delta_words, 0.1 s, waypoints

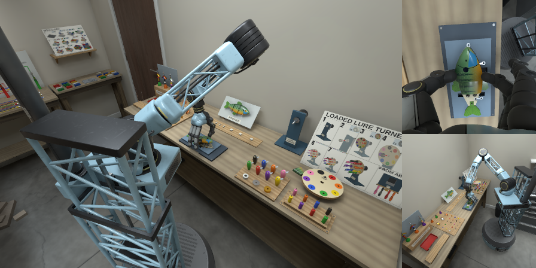R -5 711 926, 16 97 -19, -77 1 -63, 51, tips 0 -38 161, 30 94 176, 0 36 164, -30 94 176. Base. Camera 773, -3 59 81, 100 4 0

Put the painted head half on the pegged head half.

R down 6 near 1 tipaway 0 close 14t500521490i500501500m500469486r500501500 B500500500
